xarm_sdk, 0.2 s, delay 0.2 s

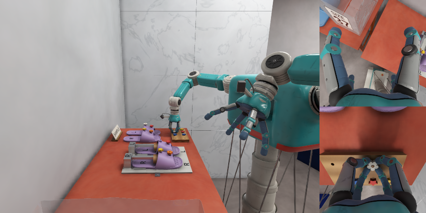R 377 -419 32, 1 0 -100, -84 -54 -1, 21, tips 0 -17 123, 17 0 123, 0 17 122, -17 0 122. L 441 300 291, 57 3 -82, 72 -51 48, 126, tips 0 83 117, 83 0 117, 0 -83 117, -83 0 117. Base. Camera 733 677 468, -22 -95 -22, -97 22 0
right.set_servo_cartesian([376.6, -419.1, 31.8, -179.4, -0.1, -57.6])
right.set_gripper_position(139)
right.move_thumb(0.0, -16.8, 122.9)
right.move_index(16.9, 0.0, 122.6)
right.move_middle(0.0, 17.2, 122.5)
right.move_ring(-17.4, 0.0, 122.3)
left.set_servo_cartesian([440.7, 300.2, 290.8, 149.7, -18.0, 65.1])
left.set_gripper_position(850)
left.move_thumb(0.0, 83.4, 117.0)
left.move_index(83.1, 0.0, 117.0)
left.move_middle(0.0, -83.2, 116.8)
left.move_ring(-83.0, 0.0, 117.0)
base.move(0.0, 0.0, 0.0)

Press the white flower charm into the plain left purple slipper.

right.set_servo_cartesian([397.9, -381.4, 64.3, -174.3, -5.6, -57.8])
right.set_gripper_position(38)
right.move_thumb(0.0, -1.2, 114.4)
right.move_index(-4.6, 0.0, 110.2)
right.move_middle(0.0, -4.8, 110.5)
right.move_ring(4.1, 0.0, 110.8)
left.set_servo_cartesian([441.4, 299.8, 290.6, 149.8, -18.0, 65.1])
left.move_thumb(0.0, 83.3, 117.1)
left.move_index(82.6, 0.0, 116.7)
left.move_middle(0.0, -83.2, 116.7)
left.move_ring(-83.2, 0.0, 116.6)
base.move(0.1, 0.0, 0.0)
